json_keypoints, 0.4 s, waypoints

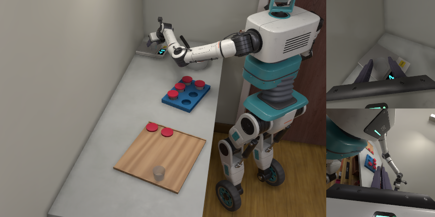R 287 -109 291, -10 98 -19, 69 21 69, 3. L 748 309 69, 70 -5 -71, -7 -100 0, 57. Base. Camera -928 1262 1091, 66 -41 -63, -52 -85 1
{"right": {"points": [299.3, -226.2, 314.1, 278.8, -111.5, 283.0, 295.0, -106.6, 299.1]}, "left": {"points": [663.8, 315.6, 153.9, 745.3, 271.1, 68.7, 751.0, 347.7, 68.8]}, "base": [0.0, 0.0, 0.000]}

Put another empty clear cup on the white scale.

{"right": {"points": [299.3, -226.2, 314.2, 280.0, -111.2, 284.2, 293.9, -107.0, 298.0]}, "left": {"points": [663.9, 315.5, 158.5, 745.0, 266.1, 73.2, 751.3, 352.6, 73.3]}}
